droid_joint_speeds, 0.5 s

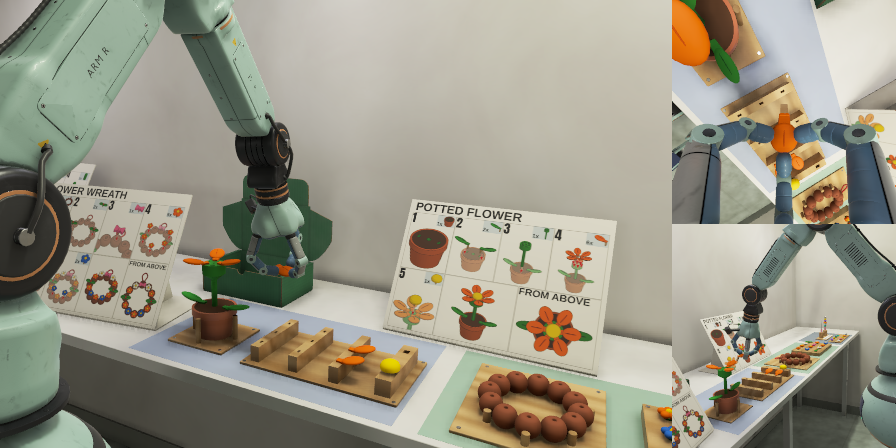R joints -1 26 107 -7 26 63, 528 1 151, 25 -4 -97, 54 -83 18, 27, tips 0 -21 132, 17 10 133, -21 12 133. Torso joints 281. Base. Camera -310 -501 457, 88 42 -21, 44 -90 3

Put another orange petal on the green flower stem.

[-0.47, 0.00, -0.39, -0.08, 0.99, 1.37, 0.91, 0.000, 0.002, -0.002, -0.004, -0.001, -0.002, 0.004, -0.003, -0.002, 0.000, 0.000, 0.000, 0.000]
